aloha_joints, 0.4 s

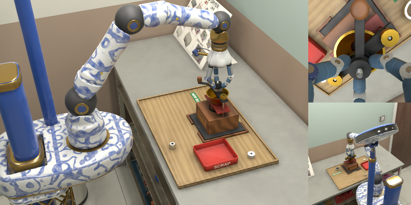R joints 7 29 9 80 -4 71 -16, 573 -2 206, 0 1 -100, 95 32 0, 27, tips 0 -22 147, 19 11 147, -17 10 147. Torso joints 574. Base. Camera -11 -1308 1115, 20 80 -57, 96 -28 -6
[0.114, 0.513, 0.158, 1.400, -0.074, 1.236, -0.279, 0.19, 0.000, -0.022, 0.147, 0.019, 0.011, 0.147, -0.017, 0.010, 0.147, 0.574, 0.000, 0.000, 0.000]

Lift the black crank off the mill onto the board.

[0.115, 0.508, 0.158, 1.391, -0.073, 1.250, -0.281, 0.07, 0.000, -0.011, 0.143, 0.009, 0.005, 0.142, -0.007, 0.005, 0.143, 0.574, 0.000, 0.000, 0.000]
